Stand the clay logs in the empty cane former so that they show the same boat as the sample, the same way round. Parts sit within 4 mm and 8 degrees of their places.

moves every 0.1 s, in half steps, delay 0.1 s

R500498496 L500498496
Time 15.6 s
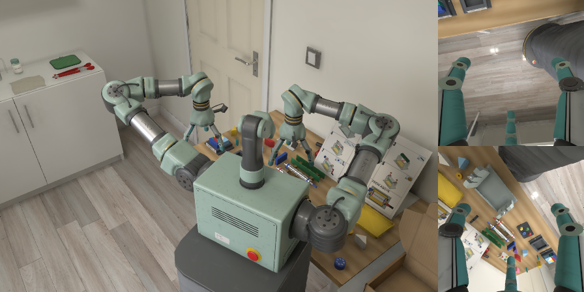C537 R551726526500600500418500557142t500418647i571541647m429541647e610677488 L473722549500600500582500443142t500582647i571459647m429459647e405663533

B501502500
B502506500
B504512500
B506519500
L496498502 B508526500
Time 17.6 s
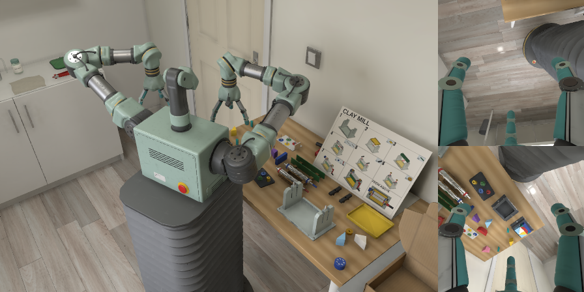C537 R497726598500600500418500558142t500418647i571541647m429541647e558677557 L419722622500600500582500442142t500582647i571459647m429459647e353663603

B519559499
B519556500
B517553500
B516548500
B514543499
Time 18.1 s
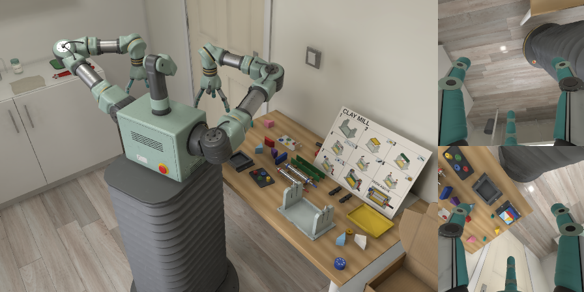C537 R479726623500600500418500558142t500418647i571541647m429541647e539677583 L401722647500600500582500442142t500582647i571459647m429459647e334663629

B512538499
B510533500
B509526500
B507520500
B504514500
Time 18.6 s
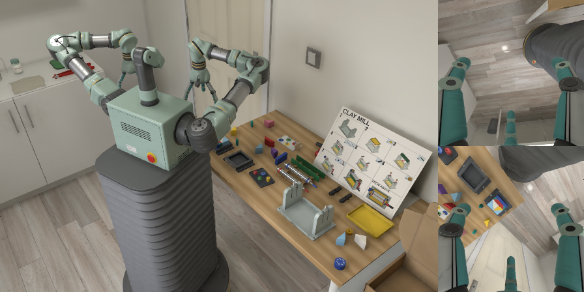C537 R468726637500600499419500558142t500418647i571541647m429541647e528677598 L390722661500600500582500442142t500582647i571459647m429459647e323663645

B502507500
hold
hold
hold
hold
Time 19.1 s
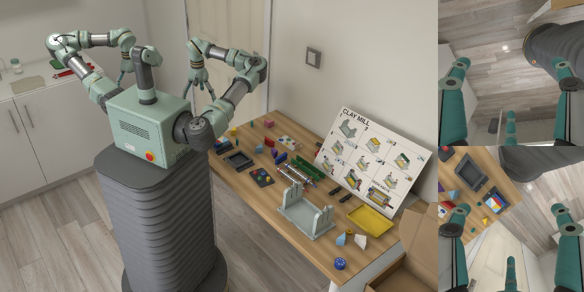C537 R467726639500600500419500558142t500418647i571541647m429541647e525677601 L389722663500600500582500442142t500582647i571459647m429459647e320663648

hold
hold
hold
hold
hold
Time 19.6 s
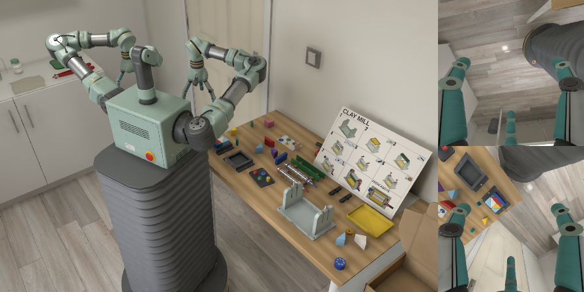C537 R466726639500600500418500558142t500418647i571541647m429541647e525677602 L389722663500600500582500442142t500582647i571459647m429459647e320663648

hold
hold
hold
hold
hold
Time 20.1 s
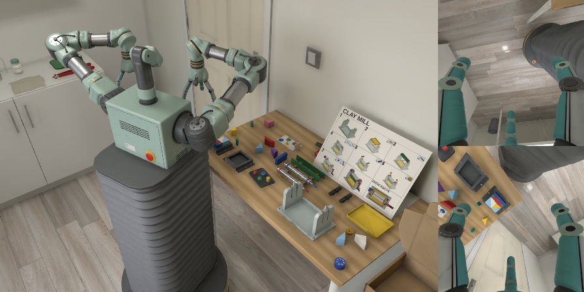C537 R467726639500600500419500558142t500418647i571541647m429541647e525677602 L389722663500600500582500442142t500582647i571459647m429459647e320663648

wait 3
R502500496t500501500i499500500m501500500
R512508494500494500500t500509500i492496500m508496500
R526518491500488500500t500512500i490494500m510494500
R548534488500480500500t500511500i491494500m509494500
R567548482500474500500t500507499i491495499m509495499
R583560479500468500500t500506500i491495500m509495500
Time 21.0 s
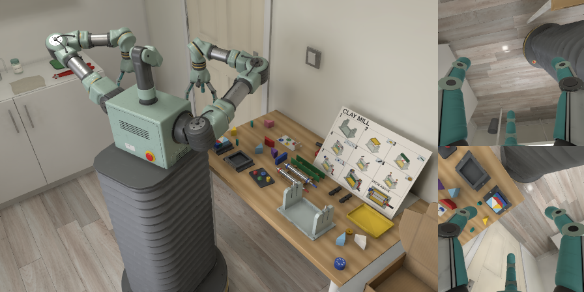C537 R470728639500600500416500554124t500430647i561535647m439535647e528678600 L389722663500600500582500442142t500582647i571459647m429459647e320663648

R591568479500464500500t500505500i491495500m509495500
R595572477500462500500t500506500i490494500m510494500
R595574477500462500500t500507500i490494500m510494500
R595574477500462500500t500508500i490494500m510494500
R595574475500462500500t500508500i490494497m510494497
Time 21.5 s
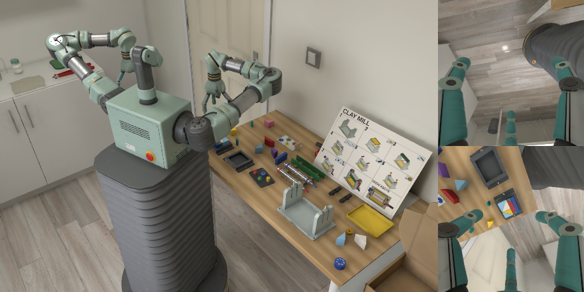C537 R486741635500600500406500534096t500440647i546527647m454527647e540686590 L389722663500600500582500442142t500582647i571459647m429459647e320663648

R595574477502462500500t500508500i490494493m510494493
R595576477502462500500t500508500i490494490m510494490
R595578477502462500500t500509500i490494489m510494489
R597580477500462498500t500512493i496498494m504498494
R597582477500462498500t500512490i497498496m503498496
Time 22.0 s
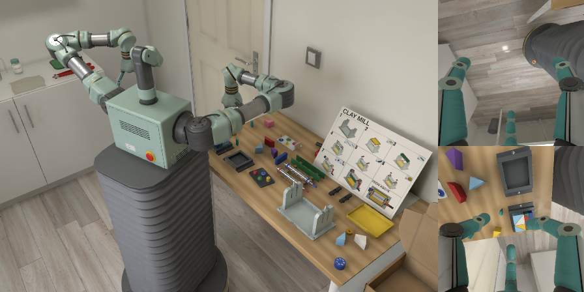C537 R504756631499600500400499509061t500453647i530517637m470517637e550694578 L389722663500600500582500442142t500582647i571459647m429459647e320663648

R597584477500462498500t500512487i498499498m502499498
R597586477500462500500t500509495i497498498m503498498
R595588475500462500500t500507500i489494495m511494495
R589586477500466500500t500497502i499500500m501500500
R577580478502468500500t500499497i502501501m498501501
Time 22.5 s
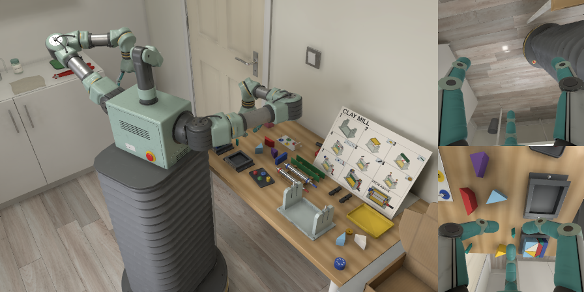C537 R523772628500600500401500484040t500470636i524514631m476514631e556701567 L389722663500600500582500442142t500582647i571459647m429459647e320664648

R563570484502474498500t500500496i505503502m495503502
R548558488502480498500
R530538491500488498500
hold
hold
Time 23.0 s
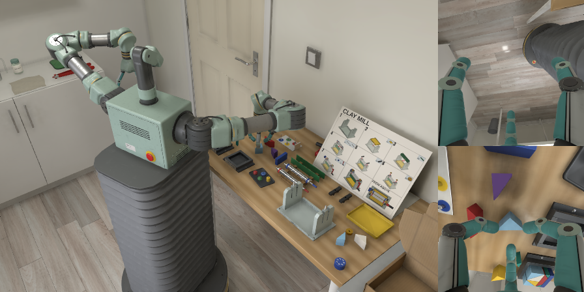C537 R535786625500600500406500467044t500470632i526515632m474515632e558708561 L389722663500600500582500442142t500582647i571459647m429459647e320664648

hold
hold
R500498498
hold
R500496498
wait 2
R500510496t500502500
R500524496t500504499i497498499m503498499
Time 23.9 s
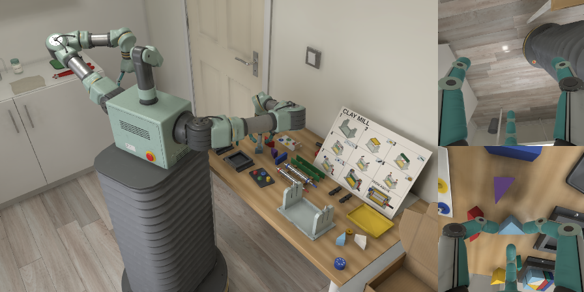C537 R535787625500600500406500466044t500470632i526515632m474515632e558708561 L389722663500600500582500442142t500582647i571459647m429459647e320663648

R500530496t500504500i498498500m502498500
R500526496t500505500i496498500m504498500
Ri496498501m504498501
R500508498t500503501
Rt500499500i499499500m501499500
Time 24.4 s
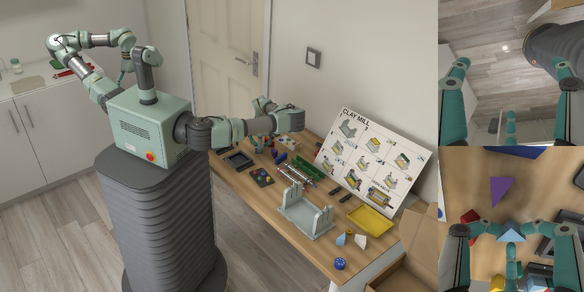C537 R536792624500600500406500466033t500476632i521512633m479513633e558711561 L389722663500600500582500442142t500582647i571459647m429459647e320663648

Rt500501499i497498498m503498498
Rt500502500i498499500m502499500
Rt500501499i498499499m502499499
Rt500502499i496498498m504498498
Rt500499500i499500500m501500500
Rt500502499i497499499m503498499
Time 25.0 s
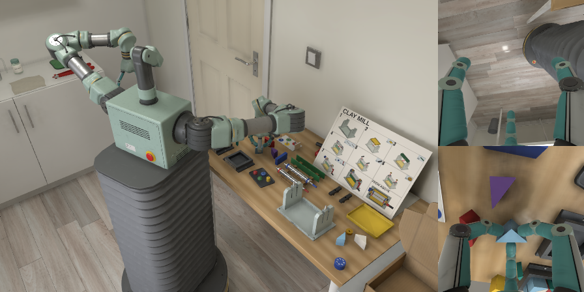C537 R536792625500600500406500466025t500478631i517510631m483510631e558711561 L389722663500600500582500442142t500582647i571459647m429459647e320663648

Rt500504501i498498502m502498502
Ri497498501m503498501
Rt500504501i502501501m498501501
Rt500500499i498499498m502499498
Rt500501498i496498497m505498497
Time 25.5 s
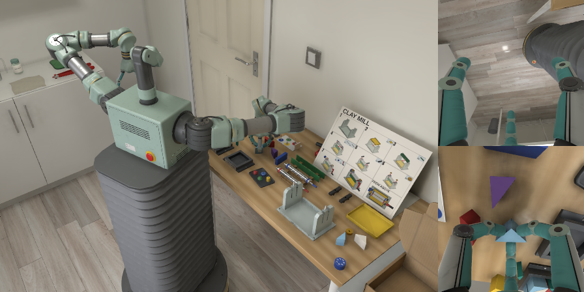C537 R535792625500600500406500466022t500482633i517510633m483510633e558711561 L389722663500600500582500442142t500582647i571459647m429459647e320663648

Ri495497497
R500492498t500502499i495498498
R500472498m504498498
R498446498
R498426496500498500500
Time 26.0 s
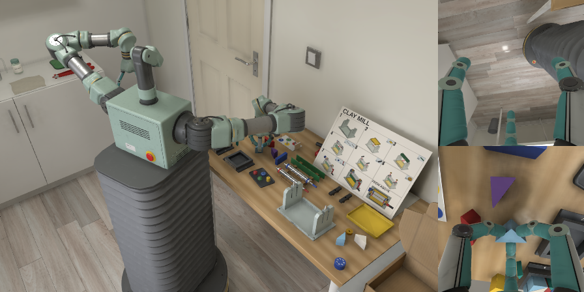C537 R536790625500600500406500466020t500481632i516509632m484509632e558711561 L389722663500600500582500442142t500582647i571459647m429459647e320663648

R494418492500496500500
R485432481500488502500
R471452469500478502500
R450474448500460500500
R432488430500446500500
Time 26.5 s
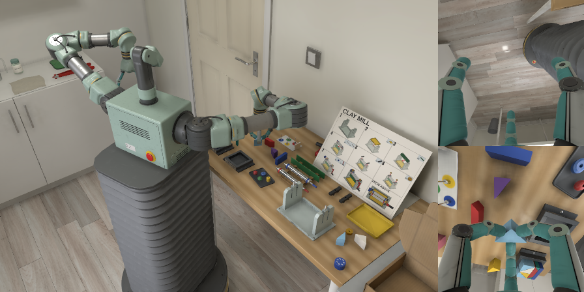C537 R533778622500600500408500460020t500481632i516509632m484509632e559703559 L389722663500600500582500442142t500582647i571459647m429459647e320663648

R422498421500440500500
R422504421500440500500
R434512432500448502500e502496488
R448516446500460502500e502504496
R467524465500474502500e498510502
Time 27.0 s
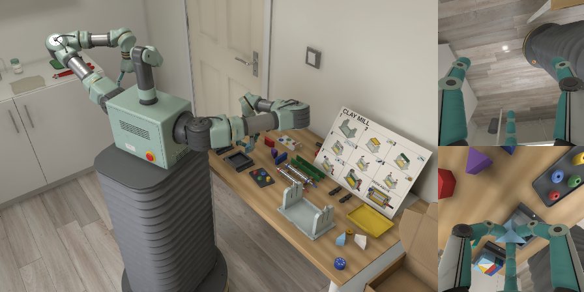C537 R519779609500600500429500430020t500481632i516509632m484509632e560702554 L389722663500600500582500442142t500582647i571459647m429459647e320663648

R481530481
R492532492
R496526496
R500516498
R500508498
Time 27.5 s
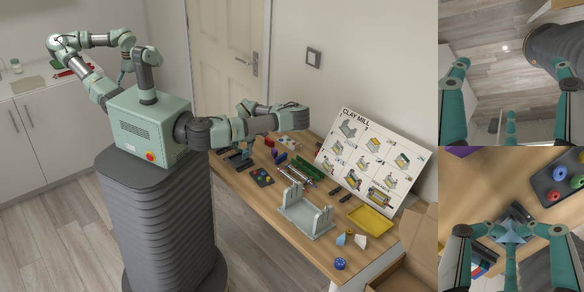C537 R516784606500600500435500424020t500481632i516509632m484509632e560704555 L389722663500600500582500442142t500582647i571459647m429459647e320663648

hold
hold
hold
R500500498500496496500
R500504498500492494500
R500512498
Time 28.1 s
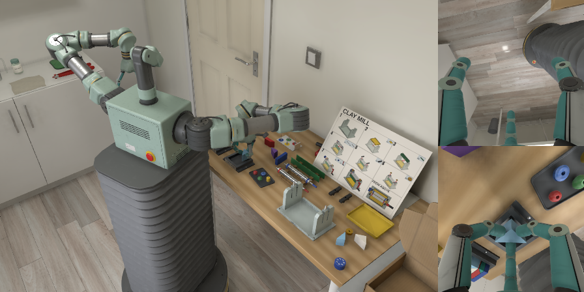C537 R516785606500600500436500423020t500481632i516509632m484509632e560705555 L389722663500600500582500442142t500582647i571459647m429459647e320663648

R500518498
R502524496
R504524496
R506520496i495500498
hold
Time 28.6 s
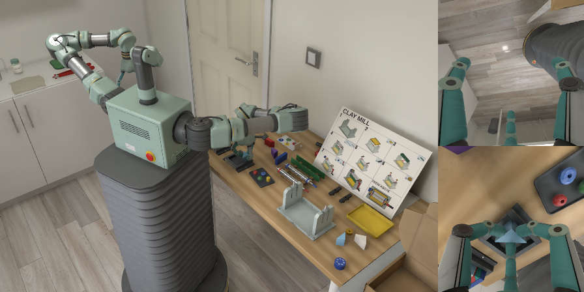C537 R517789606502600500438501422020t500481632i516509632m484509632e560707556 L389722663500600500582500442142t500582647i571459647m429459647e320663648

R502506498
hold
Rm504499499
Rt500501500i497499499m503499499
Rm504499499
Ri496499498m504499498
Ri497499499
Ri499500500m501499500
Rt500499500i501500500m499500500
Rt500497500i502501500m498501500
Rt500496500i503502500m497502500
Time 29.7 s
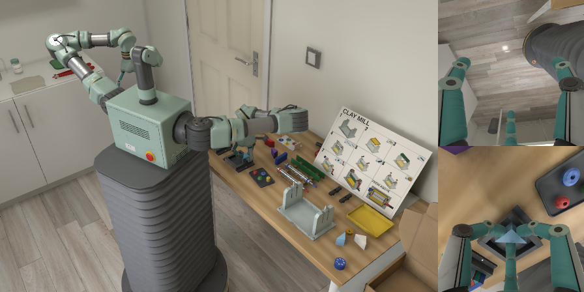C537 R517791606502600500438501422022t500481632i516510632m483509632e560708556 L389722663500600500582500442142t500582647i571459647m429459647e320663648

hold
hold
hold
R500494496i501500500
R500472494t500500501
R504452490t500497501i503502501m497502501
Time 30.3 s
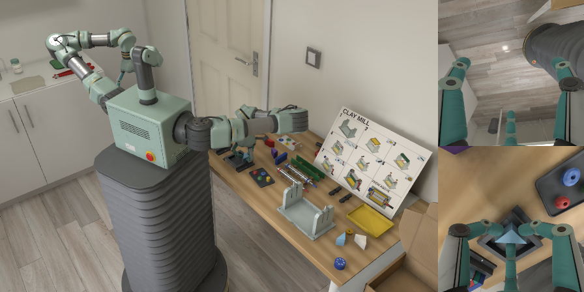C537 R517791606502600500438501422029t500477632i519511632m481511632e560708556 L389722663500600500582500442142t500582647i571459647m429459647e320663648

R513450478500504500500i503502500
R525464459500508500500
R546482429500514500500m499501500
R565492402500520500500
R580496378500524502500
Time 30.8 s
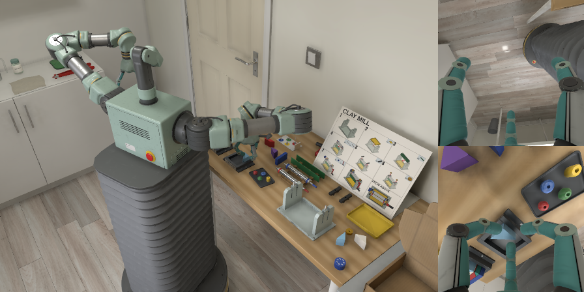C537 R521784599502600500434501424035t500475633i522513632m478513633e562704549 L389722663500600500582500442142t500582647i571459647m429459647e320663648

R588496367500528502500e504490320
R591492359500528500500
R591482357500528500500
R593452357500528500500
R593422357500530500500
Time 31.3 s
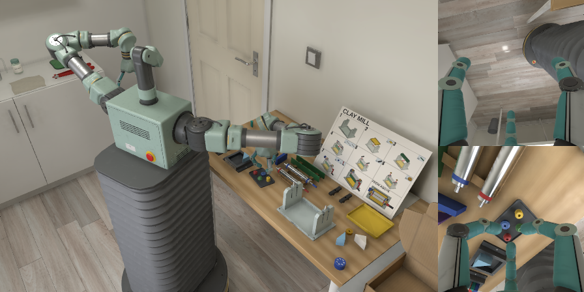C537 R538783574501600500422501437035t500474633i522513632m478513633e562703515 L389722663500600500582500442142t500582647i571459647m429459647e320663648

R593396359500530500500
R591390357500530500500
R589404357500530502500
R589426357500528502500
R591454357498528502500e425532410
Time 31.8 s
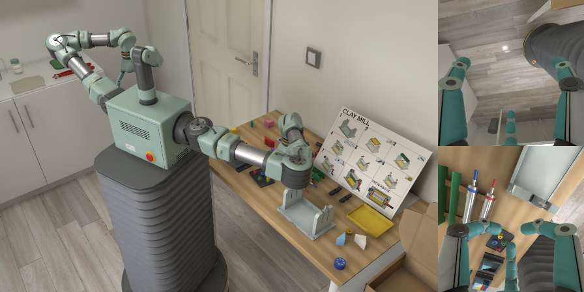C537 R556765547501600501411501454035t500474633i522513632m478513633e547705480 L389722663500600500582500442142t500582647i571459647m429459647e320663648

R593474357498528500500
R593488357498530500500
R593496357498530500500
R593496357498530500500e459504463
R593498357498530500500e469504473
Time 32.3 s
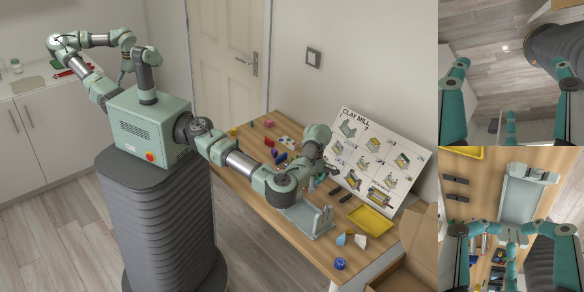C537 R574761520500600501404500471035t500474633i522513632m478513633e534709464 L389722663500600500582500442142t500582647i571459647m429459647e320663648

R591498357498528500500
R589506359500528500500
R582526369500526498500
R574550382498524498500
R559566404498520498500e514518512
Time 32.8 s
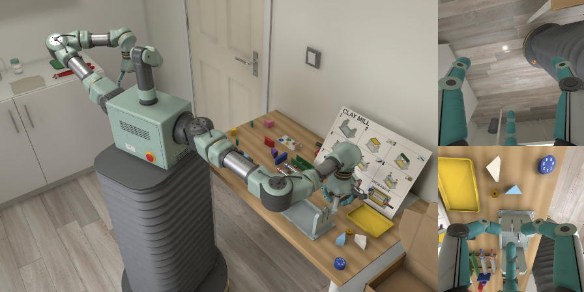C537 R592763494499600501401499490035t500474633i522513632m478513633e530709461 L389722663500600500582500442142t500582647i571459647m429459647e320663648

R546574427498516498500
R529574455
R515570476
R504564490
R498558496
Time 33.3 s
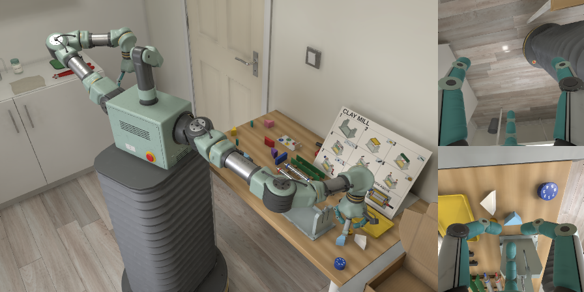C537 R599777482500600500400500498035t500474633i522513632m478513633e532712463 L389722663500600500582500442142t500582647i571459647m429459647e320663648

R498550500
R496540500
R498526500
hold
hold
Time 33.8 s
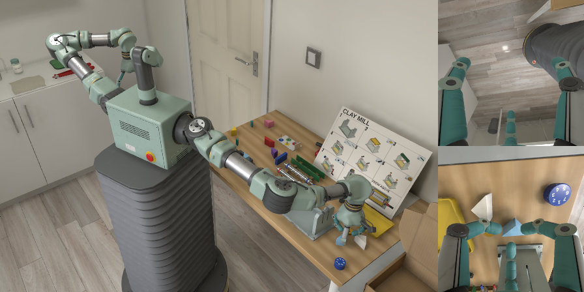C537 R599786482500600500400500498035t500474633i522513632m478513633e532714464 L389722663500600500582500442142t500582647i571459647m429459647e320663648

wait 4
R496496500
hold
hold
R496496500
hold
hold
hold
R490502502
R484508503500502500500t500501500e490514494
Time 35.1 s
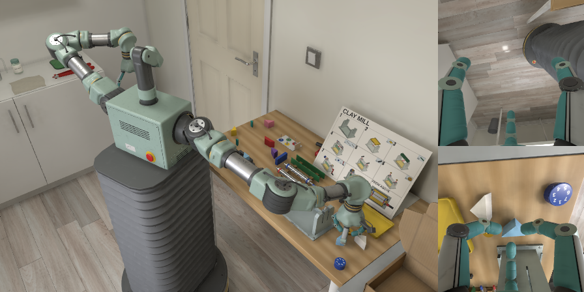C537 R599787482500600500400500498035t500474633i522513632m478513633e532714464 L389722663500600500582500442142t500582647i571459647m429459647e320663648

R482516503t500503499i497498499m503498498
R484522501t500504500i498498500m503498500
R490520502t500501499i499499499m502499499
R494518500t500502499i497498499m503498499
R496512500t500499500i500500501m500500501
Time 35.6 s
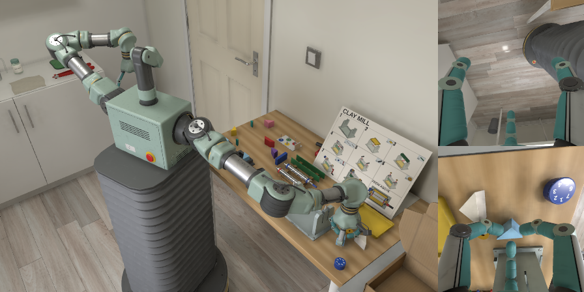C537 R597790483500600500400500499030t500477632i520512632m480511632e531717463 L389722663500600500582500442142t500582647i571459647m429459647e320663648

R498506500t500501500i498499500m502499500
Rt500502501i498499501m501499501
Rt500501500i498499499m502499499
Rt500503499i496498498m504498498
Rt500501500i499500500m501500500
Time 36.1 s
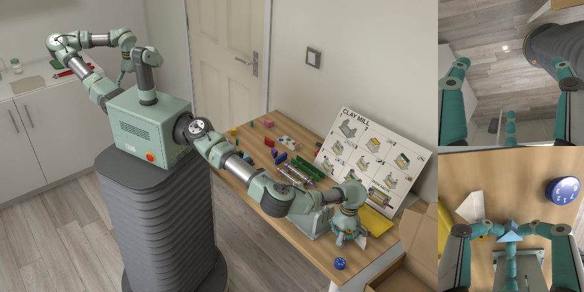C537 R597792483500600500400500499025t500479632i518510632m483510632e531717463 L389722663500600500582500442142t500582647i571459647m429459647e320663648

Rt500502499i497498499m503498499
Rt500504501i498499502m503498502
Ri497498501m503498501
Rt500501501i501501501m499501501
Rt500500499i498499498m502499498
R498494500t500502498i496498497m504497497
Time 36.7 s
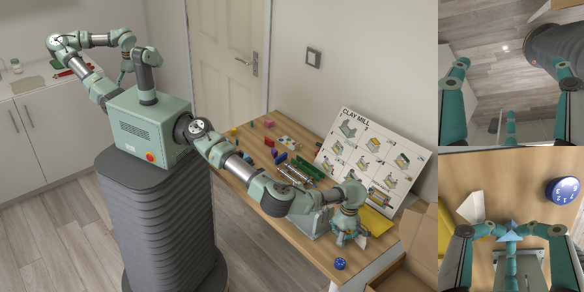C537 R597792483500600500400500499018t500483633i515509633m485509633e531717463 L389722663500600500582500442142t500582647i571459647m429459647e320663648

R498472500t500501499i497498498m504498498
R498446500t500502499i497498499m504498498
R498426500
R496416500
R496414500e498476494
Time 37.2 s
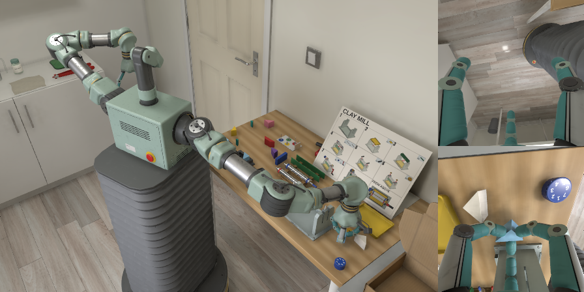C537 R597786483500600500400500499017t500483632i515508632m486508632e530715462 L389722663500600500582500442142t500582647i571459647m429459647e320663648

R496412500e500478496
R498412500
R496412502500498500500
R485410518500490500500
R471408539500478500500
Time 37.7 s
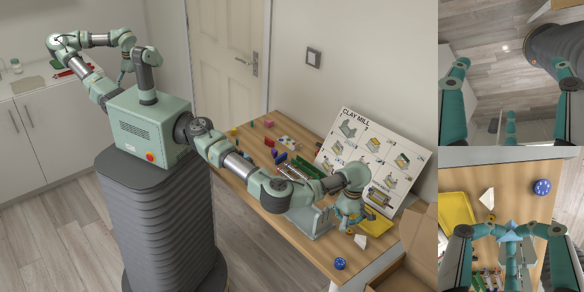C537 R597770483500600500400500499017t500483632i515508632m486508632e530710461 L389722663500600500582500442142t500582647i571459647m429459647e320663648

R452416570500462500500e494478494
R433428596500448500500
R420452618500438500500i496499498
R412472629500432502500t500503498m504498498
R408486635500428502500e518496515
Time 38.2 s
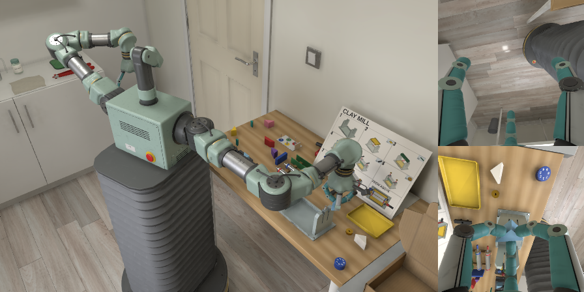C537 R588756496501600500403501475017t500483632i515508632m486508632e528706460 L389722663500600500582500442142t500582647i571459647m429459647e320663648

R406494639500426502500e527500523
R406496639500426500500i496498498m504497498e537500531
R404498639500426500500e547498544
R404498637500426502500e558492556
R404502637502426502500e564492570
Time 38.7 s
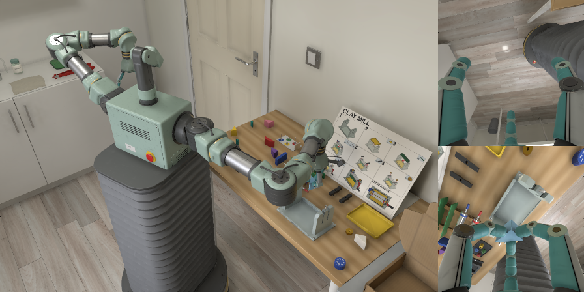C537 R571754522501600499426500433017t500483632i514508632m486508632e534705464 L389722663500600500582500442142t500582647i571459647m429459647e320663648

R406524637502424502500
R406550637502426502500
R406578637502426500500
R406594637502426502500
R404592637502426502500
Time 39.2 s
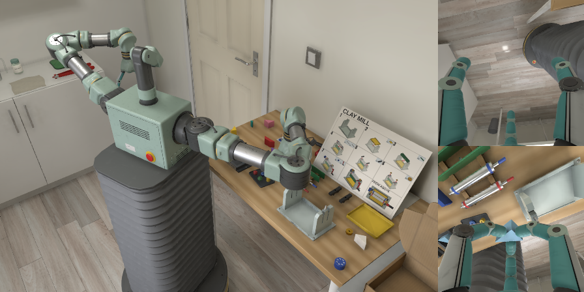C537 R554760549501600499467499406017t500483632i514508632m486508632e547703480 L389722663500600500582500442142t500582647i571459647m429459647e320663648

R404578637502426502500
R404554639502426502500e564508682
R404534639502426500500
R404522637502426500500
R406514637502426500500
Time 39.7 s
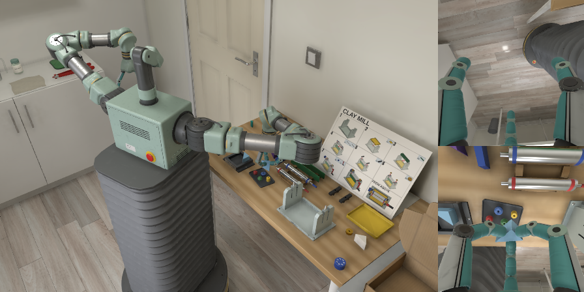C537 R536775576500600499515499401017t500483632i514508632m486508632e561704512 L389722663500600500582500442142t500582647i571459647m429459647e320663648

R406512637502424500500
R408508635500426500500
R412504625500432500500 L498498498
R422502612500440502500
R437508590502450502500
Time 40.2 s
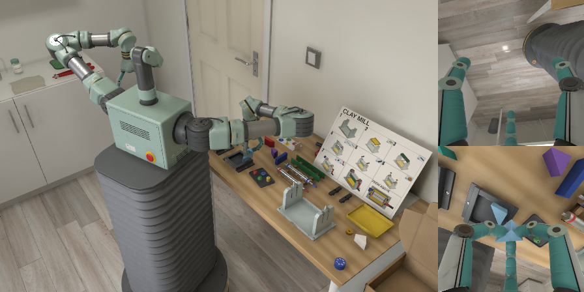C537 R519777602500600499560499420017t500483632i514508632m486508632e562705549 L389722663500600500582500442142t500582647i571459647m429459647e320664648

R452516568502462502500
R471516541502476500500
R485510520
hold
hold
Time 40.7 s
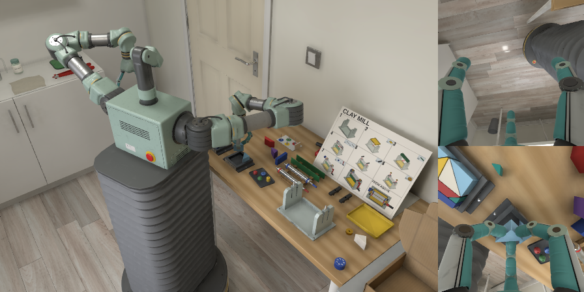C537 R510780616500600499578500437017t500483632i514508632m486508632e557706566 L389722663500600500582500442142t500582647i571459647m429459647e320664648

hold
R500498498
hold
hold
R502500496
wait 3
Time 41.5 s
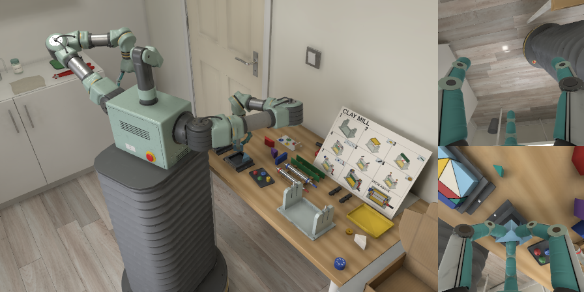C537 R510780616500600500578500438017t500483632i514508632m486508632e557706566 L389722663500600500582500442142t500582647i571459647m429459647e320664648

hold
R500506496502498500500
R502516496502498502500
R502526494
R502532496
R500532496
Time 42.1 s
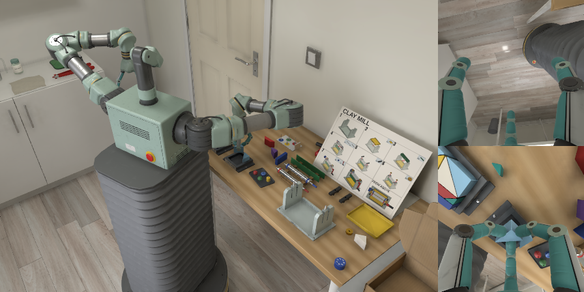C537 R510783616499600500579501438017t500483632i514508632m486508632e557707565 L389722663500600500582500442142t500582647i571459647m429459647e320664648

R500530498
R500528500
R500526502
R500520504t500502499i496498497
R500514502
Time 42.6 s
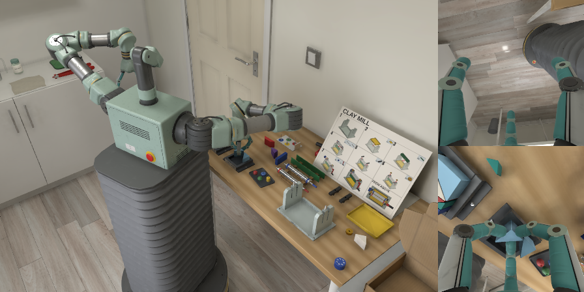C537 R510789616499600500579501438017t500483632i514508632m486508632e556711565 L389722663500600500582500442142t500582647i571459647m429459647e320664648

hold
hold
hold
Rt500501500i498499499m502499499
Rt500500501i499500500m501500500
Rt500498500i501501500m499501500
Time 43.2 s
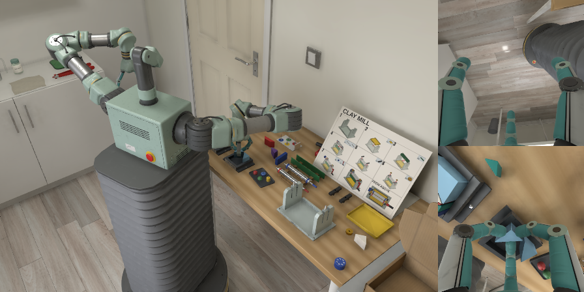C537 R510790616499600501579501438017t500483632i514508631m486508632e556713566 L389722663500600500582500442142t500582647i571459647m429459647e320664648

Rt500497500i503502500m497501500
Rm497501500
Rm498501500
Rt500499500m498501500
Ri501500501m499501500
R500484498m499501500
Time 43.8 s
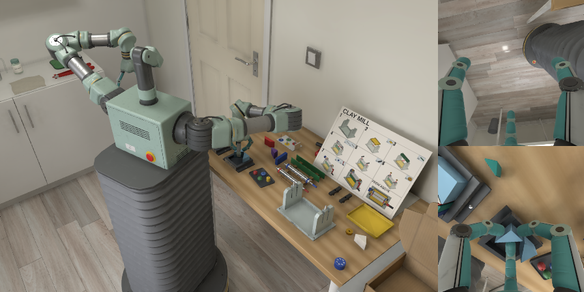C537 R510791616499600501579501438024t500479632i517510632m482509632e556713566 L389722663500600500582500442142t500582647i571459647m429459647e320664648

R500460500500502500500i501501501
R500448506500510500500t500498500i502501500m498502500
R499458516500520500500
R499474532500538500500m499501500
R496490552500558500500
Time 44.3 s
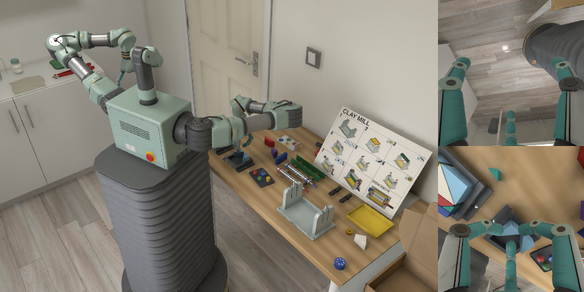C537 R510785618499600501575501434029t500477632i519511632m480511632e556709566 L389722663500600500582500442142t500582647i571459647m429459647e320664648

R494496570500576500500
R493498582500590500500
R493500584500592500500
R494504578500588500500
R496508566500576500500
